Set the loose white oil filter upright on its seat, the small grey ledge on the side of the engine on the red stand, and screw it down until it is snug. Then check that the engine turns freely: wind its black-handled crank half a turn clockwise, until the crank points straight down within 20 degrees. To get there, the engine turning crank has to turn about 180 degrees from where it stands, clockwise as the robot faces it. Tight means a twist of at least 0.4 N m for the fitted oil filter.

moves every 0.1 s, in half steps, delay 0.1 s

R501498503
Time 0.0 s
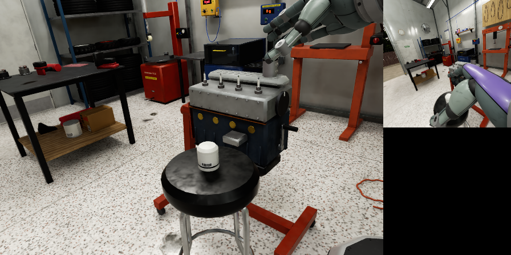C524 R530514358425558531522478595093t515490622i521603619m504605623r487605619l472601598e583500332

hold
Ri501500500r500493502l500498501
Ri502500500m501500500r500464501l501481507
Rm502500500r501442485l504457503
Rm502500500r503441464l509441481
Ri501500500r504464462l509454467
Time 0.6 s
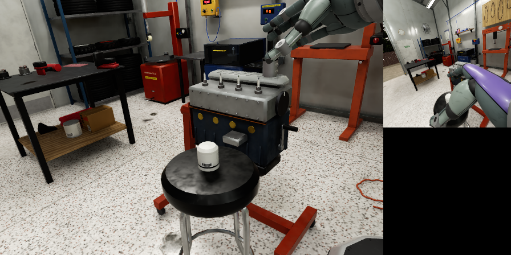C524 R530514358425558531522478595093t515490622i523603619m505605623r487568620l473580605e583500332

Rr503486474
Rl503494489
Rr500499495l501499498
R501504503l501499498
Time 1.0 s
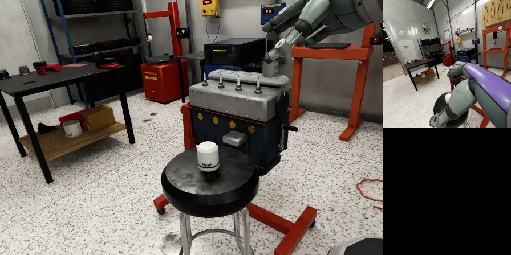C524 R530514358425558531522478595093t515490622i524603619m506605623r491532581l481534574e583500332

R501514503l501499497e500516500
R501530503r500499498e500532500
R501544503e500546500
R500554504r500500499e502554501
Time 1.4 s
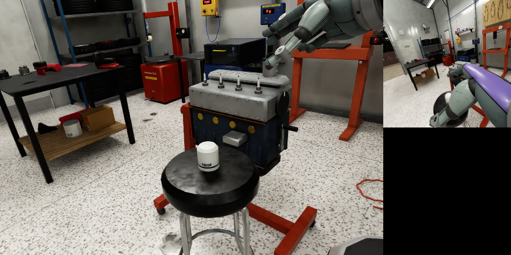C524 R530519358425558531522478595093t515490622i524603619m506605623r491531579l481532571e583506332

R500560504e501558503
R501554503e500554500
R501542503e501544498
R501536503e500538500
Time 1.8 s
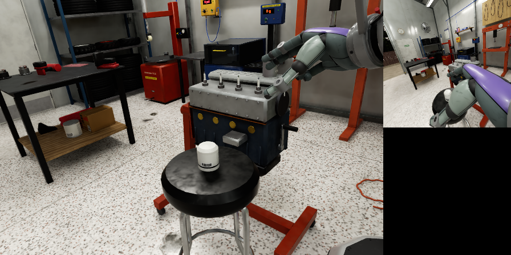C524 R530529358425558531522478595093t515490622i524603619m506605623r491531578l481532571e583515332

R501540503e500542500
R501544503e501546498
R501542503e500544500
R501532503e500536500
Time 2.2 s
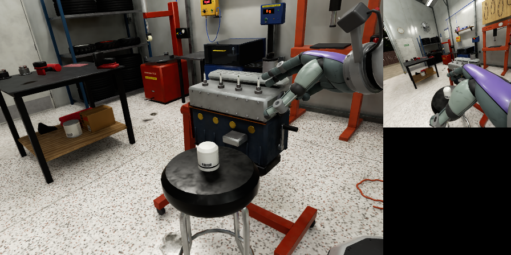C524 R530537358425558531522478595093t515490622i524603619m506605623r491531578l481532571e583523332

R501516503
hold
hold
hold
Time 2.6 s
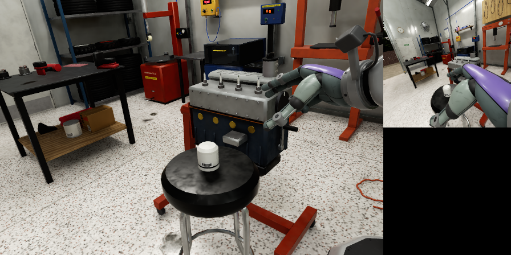C524 R530541358424558531522478595093t515490622i524603619m506605623r491531578l481532571e583527332

hold
R493506519502498492500
R487514536502494481500
R478522558503492470500
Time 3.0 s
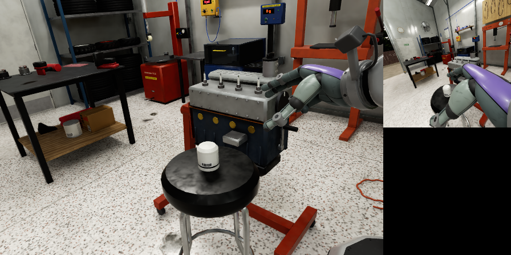C524 R530542359425559531521478595093t515490622i524603619m506605623r491531578l481532571e582528333

R476530573505488462500
R470536590508486455500
R467540600508482451500
R463542604508482446500
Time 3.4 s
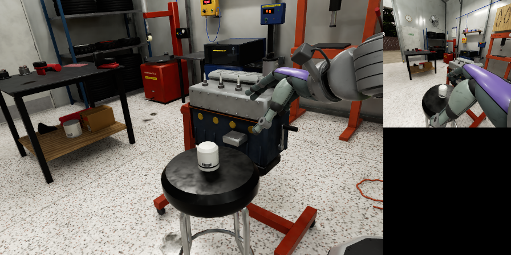C524 R525548372440575528508471595093t515490622i524603619m506605623r491531578l481532571e577528345

R464544602508482446500
R462544602508484446500
R462546602508484446500
R459546603508482446500
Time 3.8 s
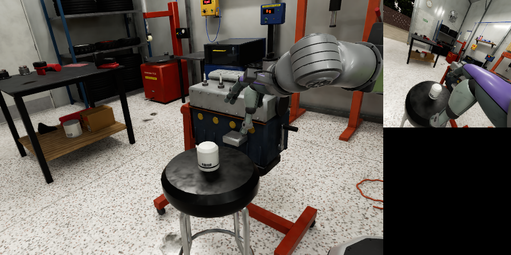C524 R519558392468591527484467593093t515490622i524603619m506605623r491531578l481532571e566529364

R461546603508482446500
R462546602508482446500
R463548600508482446500
R459548603508482446500
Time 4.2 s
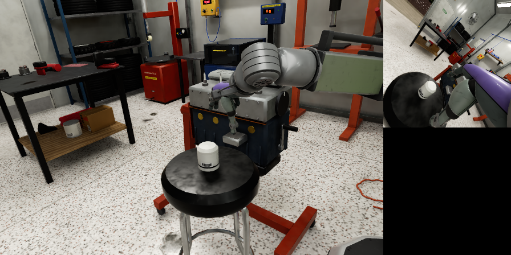C524 R513568412500596529461473588093t515490622i524603619m506605623r491531578l481532571e551532380

R461548599507482448500
R460550601508482446500
R464550598509482449500
R470546581507484457500
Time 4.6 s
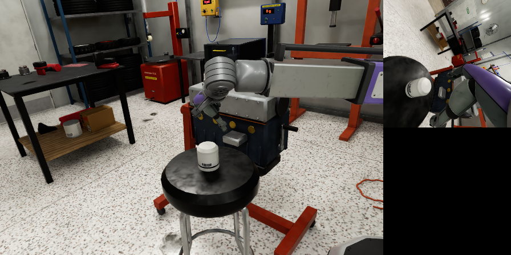C524 R505579435535586537441490580093t515490622i524603619m506605623r491531578l481532571e530541400

R478542563505488467500
R489538537502494481500
R497536516502496492500
R503526504
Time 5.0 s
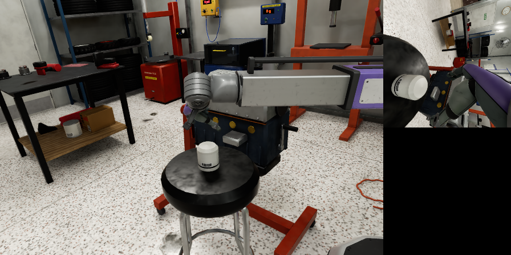C524 R502587446548577541435500576093t515490622i524603619m506605623r491531578l481532571e523547407

R502516501
R502506501
hold
hold
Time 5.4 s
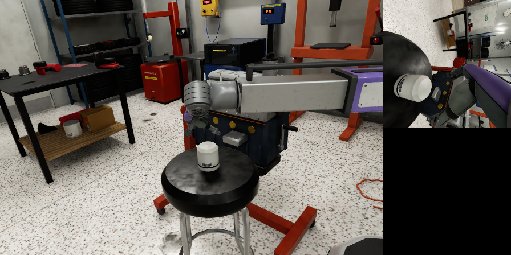C524 R502591447549576542434500575093t515490622i524603619m506605623r491531578l481532571e523551407

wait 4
R503496499
hold
R502498501
hold
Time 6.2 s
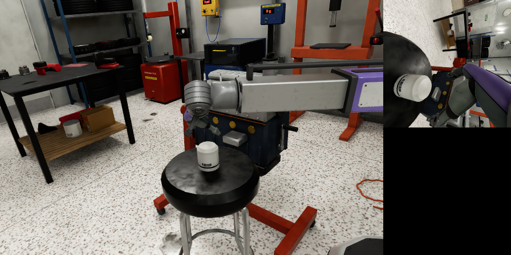C524 R502590447548577542434500575093t515490622i524603619m506605623r491531578l481532571e523551407

hold
R502516501t500501500
R502538501t500509502i500497501m500496501r500499498l501500499
R499562502t500501500i500499500m500499500r500500499
R499572502500498500500t500505501i500498501m500498501
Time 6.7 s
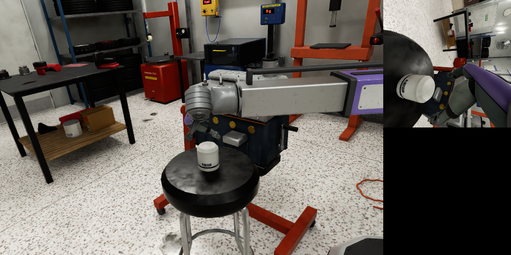C524 R502595447548577542434500575093t515494623i524602620m506603623r491531578l481532571e523554407

R500568500t500513502i500494502m500493501r500499497l501500497
R502554501t500498500i500502500m500501500r500500501l501501501
R502538501t500505500i500498501m500497500r500500499l501500500
R502528501t500492498i500503499m500503499r500501501l500501502
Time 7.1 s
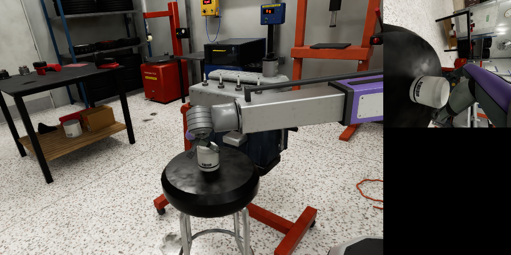C524 R501608447548576543434500575087t515498624i524600620m506601624r491531577l482532570e523565407

R502516501
R502510501r500500501
R502504501
Rl501500500
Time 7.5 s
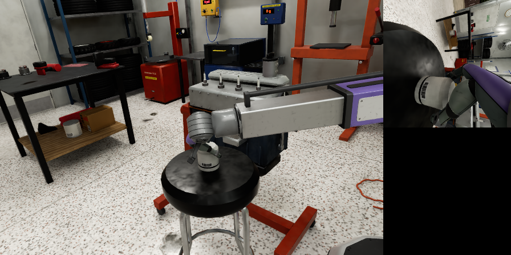C524 R501612447548576543434500575093t515493622i524602620m506602623r491532578l481533571e523569407

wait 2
Rt500502500i500497501m500497500
Rt500506500i500494502m500494500
R502498501500498500500t500509500i500491503m500491500
Rt500510500i500490502m500490500
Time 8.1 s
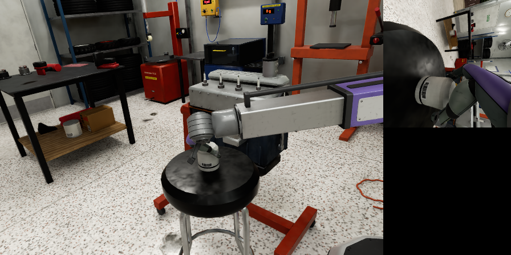C524 R501612447548576543433500574083t515499622i524596622m506596623r491531578l482532570e523569407

Rt500511500i500490502m500489500
Rt500510500i500501500m500494500
R503498499500498500500t500506500i499494501m500498500r500500499
Rt501524498i499484501m500489499r500499496l501499497
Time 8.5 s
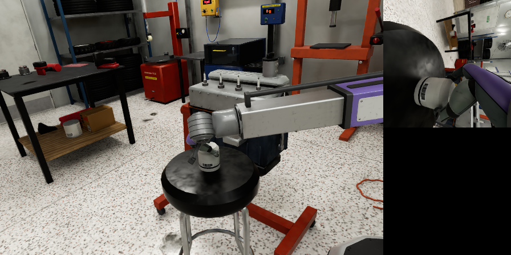C524 R501612447548576543433500574071t515506622i524591623m506591623r491531578l482532570e523569407

Rt503541491i498474500m500477496
R500498500500498500500t504546488i498473499m500475495r500499496l502499496
Rt504548486i498472498m500474495r500499496l502500496
R502496501r500499496l502500496
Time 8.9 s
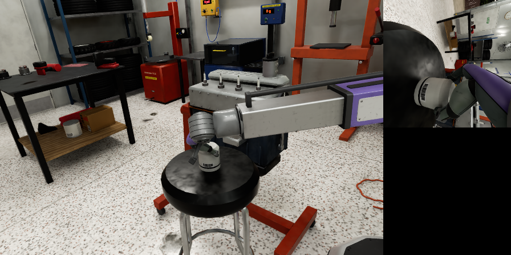C524 R501612447547576544432500573067t515506623i524587623m506589623r492530575l483531566e524569407

R503486504r500499496l501499496
R504472511r500499496l501499496
R509452522499502502500
R513442537500504500500t504545487i497475498m499477495r500499496l500500497
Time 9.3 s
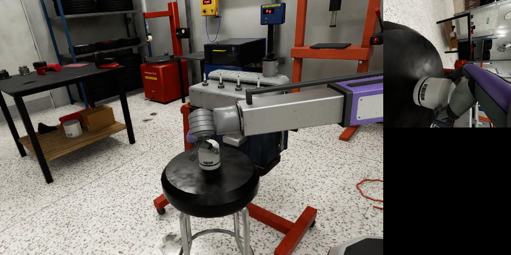C524 R502609448547576544432500573067t515506623i525587623m507588623r492529570l484530561e524567408

R521454566500500500500t504543488i497476498r500499496
R529474592500496500500t503542489i497477499m499479496r500499496
R535490608500492500500t502539490m500480496r500500496l500501499
R535494610502492501500t501537491i498478499m500481497
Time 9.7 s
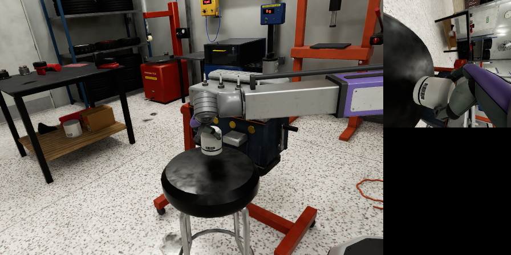C524 R506602462547577544431500573067t516507623i524588623m506589623r492528566l483530558e528560418

R535496608502492501500t501536492i498479499
R535496610502492501500t501535492m500482497r500501498
R535496610500492500500l501500500
R535498610500492500500t500534493i498480500
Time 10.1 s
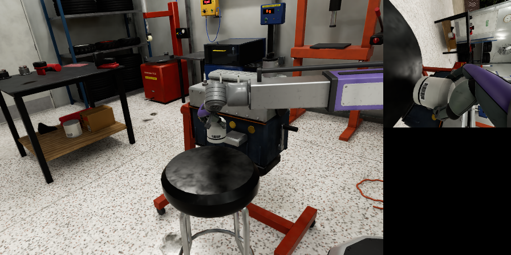C524 R513602484544577547427500569067t516507623i524588623m506589623r492529564l483531557e537560436

R535496608500490500500t500533494m500483498
R534498605502490501500i498480500
R535500608502490501500t500534493
R535506603502490501500t501537491i498479499m500482497
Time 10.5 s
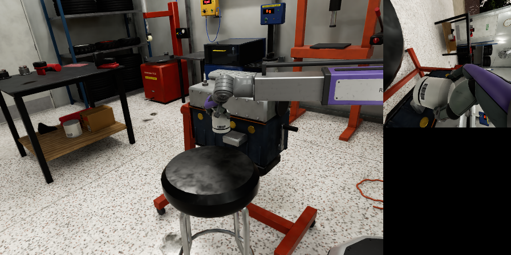C524 R520602509541577549423500563067t516506623i524587623m506589623r492529564l483531556e547561460

R530512590500488500500t501540490i498478499m500480496
R524518569500488500500t501542489i498476499m499478496
R517518548502490501500
R513514533502492501500
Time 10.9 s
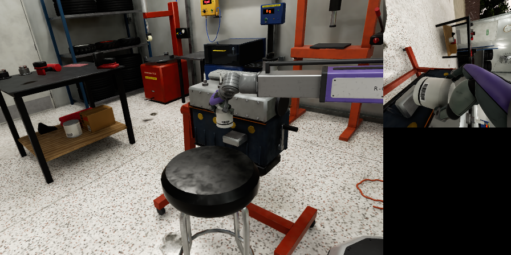C524 R525605523537577552419501558067t515506623i525587623m506589623r492529564l483531556e552563471

R507508521
R505502513t502540490i497477499m500479496
R503498504500498500500
Rt502538491i498478499m500480497
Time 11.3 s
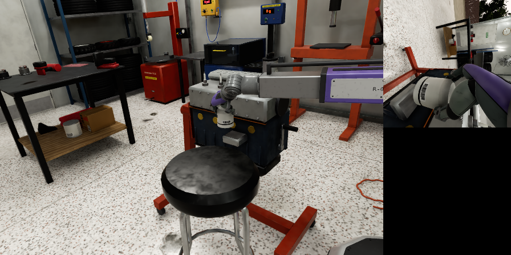C524 R526607527536577553417500556067t515507623i524588623m506589623r492529564l483531556e555565476

R501496498
hold
Rt501537492m500481497
R504500500500496500500
R509504504500490500500
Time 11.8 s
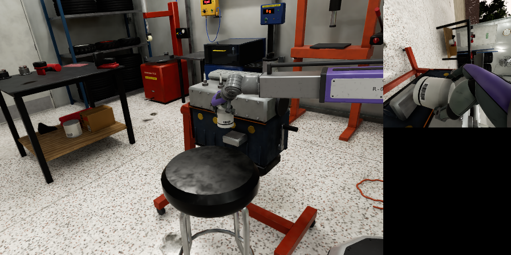C524 R526607527535577554416500555067t515506623i525587623m506589623r492529564l483531556e556565476

R514512511500480500500t501536492i497479499
R521518517500472500500
R524522518500468500500
R524524518500466500500
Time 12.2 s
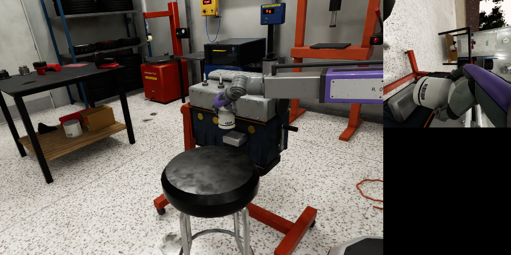C524 R528610530529577557410500544067t515506623i524587623m506589623r492529564l483531556e562567478

R525524521500466500500t502535492m500482497
R525524521499466502500i498480499
R526524519499466502500
R524524518500466500500t501535493i498480500
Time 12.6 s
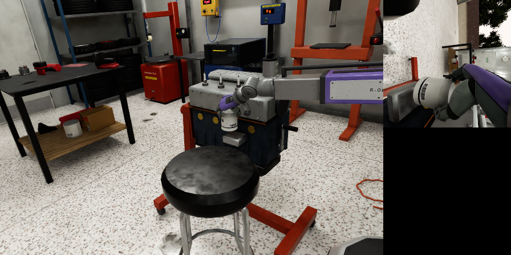C524 R533615534515577562402500522067t516506623i524588623m506589623r492529564l483531556e573572485

R523524518502468501500
R517522515502474501500t501533493m500483498
R514518509500480500500t501535492m500482497
R508512506500484500500t501537491i498478499m499481497
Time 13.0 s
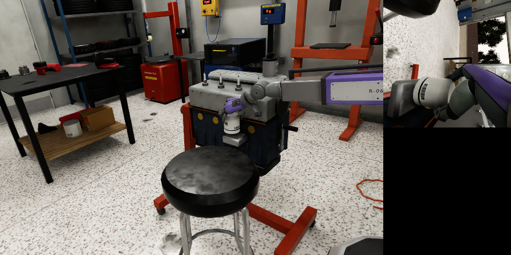C524 R536621538500576564400500501067t516506623i524588623m507589623r492529564l483531556e583577492

R505508503500488500500t501539490i498477499m499479496
R505506503t501540490i497476499
R504502500500498500500i497477499
Rt502539491
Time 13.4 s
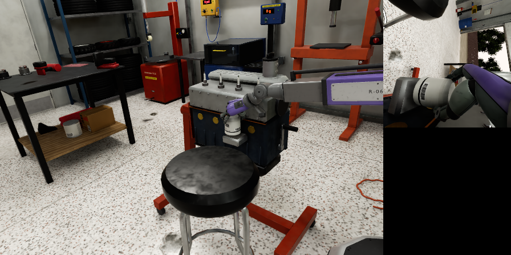C524 R537623539495576564400500493067t516507623i524588623m506589623r492529564l483531556e586579495

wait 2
Rt501538491i498478499m500480497
hold
R500496496
hold
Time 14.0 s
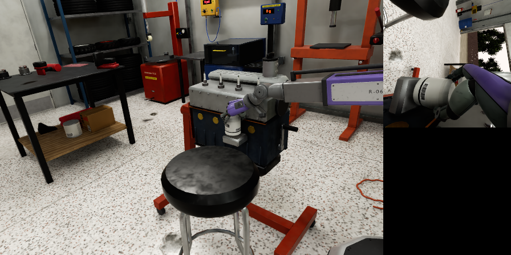C524 R538624539495577564400500493067t516506623i524587623m506589623r492529564l483531556e586579495

Rt501537491i498479499m500481497
hold
hold
R504504502t500536492
R505512503
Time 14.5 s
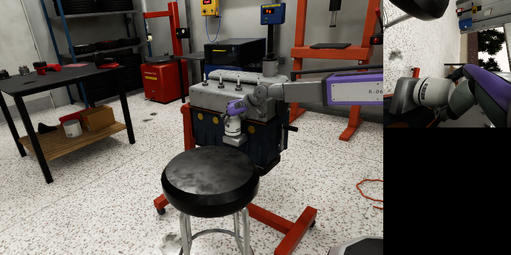C524 R538624539495577564400500493067t515506623i524588623m506589623r492529564l483531556e586579495

R505514503t500535492m500482497
R503510499i498480500
R501506498
R501506498
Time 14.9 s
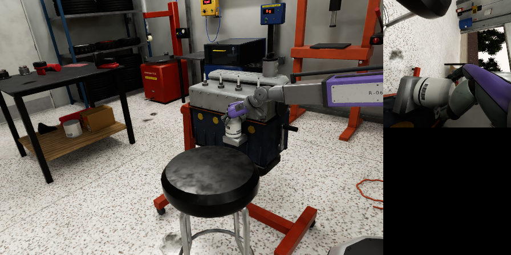C524 R538627539495577564400500493067t515507623i524588623m506589623r492529564l483531556e586581495

Rt502537491i498478499m500480497
Rt502539491i498477499m500479497
Rt502540490
R502500501500498500500t502539490
hold
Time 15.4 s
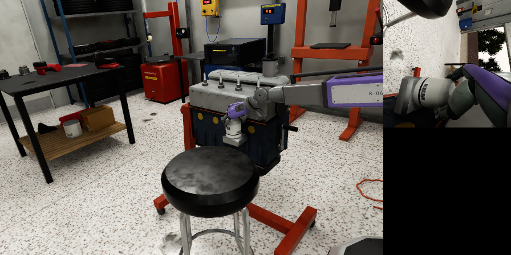C524 R538627539495577564400500493067t515507623i525588623m507589623r492529564l483531556e586582495

hold
hold
R500498500500510500500
R497498501500522500500
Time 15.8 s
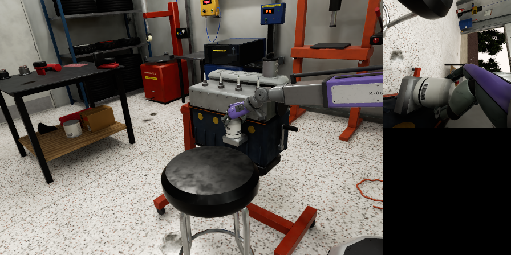C524 R538627539495577564400500492067t515507623i525588623m507589623r492529564l483531556e586582495

R496500500500536500500
R493500501500548500500
R490500502501564498500
R491500505501576498500t503538491i497477499
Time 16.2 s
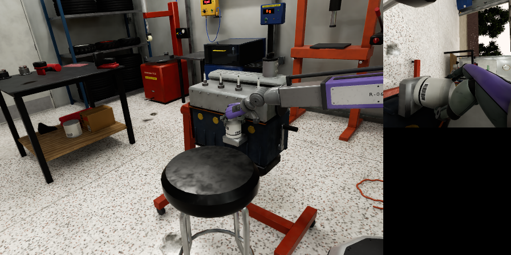C524 R538627539512577563402500519067t514507623i525588623m507589623r492529564l483531556e580582490

R490500506500582500500
R492498507502580501500
R494498508503580499500
R495498511501582498500
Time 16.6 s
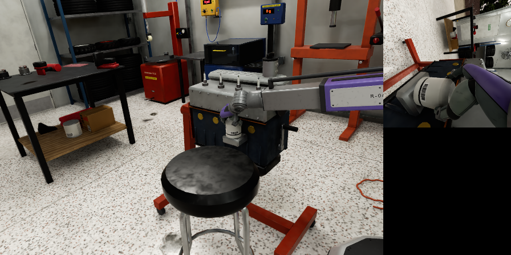C524 R537627539545577545430500571067t515507623i525588623m507589623r492529564l483531556e556582486

R495498511501582498500
R497498510500580500500
R500496509500572500500
R500492509500564500500
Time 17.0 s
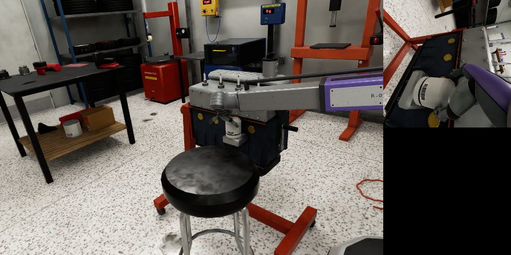C524 R536627540561577519471500596067t515507623i525588623m507589623r492529564l483531556e540583491

R501490507501550498500
R503488504501534498500
Rt503538491
R503488499500506500500
